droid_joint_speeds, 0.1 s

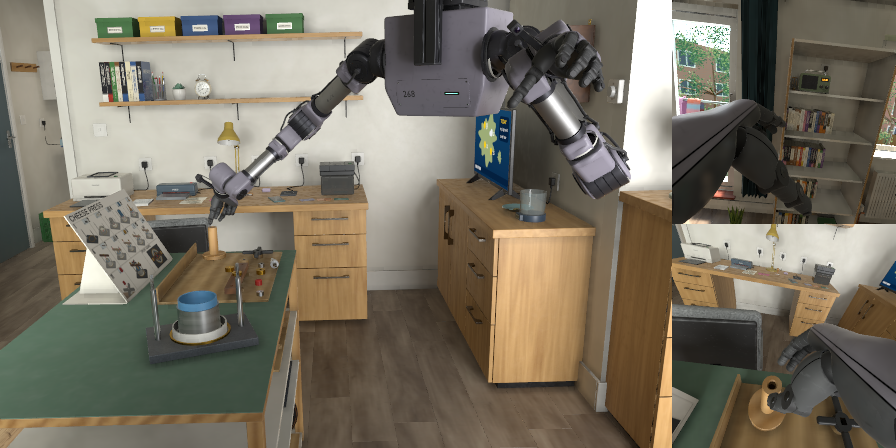R joints -27 57 63 26 -69 162, 121 -831 152, 16 -39 -91, -92 -39 1, 42, tips 15 18 125, 23 76 126, 5 76 125, -11 41 66, -27 38 59. L joints 19 38 126 2 -74 80, 566 430 598, 79 -15 -59, -46 -78 -42, 96, tips 15 12 123, 26 -105 124, 5 -106 125, -16 -106 122, -40 -102 103. Torso joints 803. Base. Camera 1411 705 607, -77 -59 -24, -61 80 -2

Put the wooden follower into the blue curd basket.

[0.65, -0.33, -0.79, -0.42, 0.29, -0.38, 0.64, 0.000, 0.041, 0.000, -0.006, -0.036, 0.000, 0.000, -0.031, 0.000, 0.000, 0.000, 0.000, 0.000, 0.000, 0.000, -0.01, -0.02, 0.01, -0.02, -0.01, 0.00, 0.00, 0.000, 0.000, 0.000, 0.000, 0.000, 0.000, 0.000, 0.000, 0.000, 0.000, 0.000, 0.000, 0.000, 0.000, 0.000, 0.001, 0.000, 0.000, 0.00]
